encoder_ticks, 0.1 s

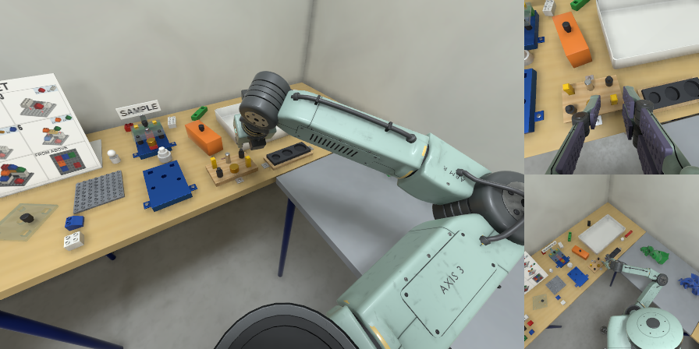R joints 48 99 -67 128 81 -77 -127, 686 190 141, 54 34 -77, 53 -85 0, 31. Torso joints 551. Base. Camera 235 22 484, 69 19 -70, 27 -96 0
2590,3176,1290,3505,2965,1170,600,31,551,0,0,2048

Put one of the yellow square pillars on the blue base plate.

2513,3170,1258,3472,2938,1201,580,31,552,0,0,2048
